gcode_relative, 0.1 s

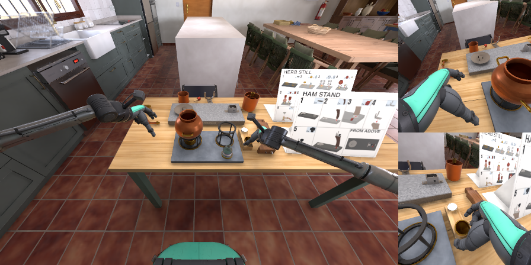R 577 -250 800, 30 31 -90, 72 -69 0, 42, tips 15 7 125, 15 86 125, 6 44 74, -10 40 67, -22 39 60. L 573 199 901, 9 -41 -91, -98 -22 1, 96, tips 15 12 123, 24 -106 124, 6 -106 125, -10 -40 66, -21 -39 59. Base. Head 0 38. Camera 144 0 1290, 70 0 -72, 0 -100 0

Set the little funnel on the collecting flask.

T1 G91 G1 X0.0 Y0.0 Z0.0 A0.0 B0.0 C0.0 S42.1
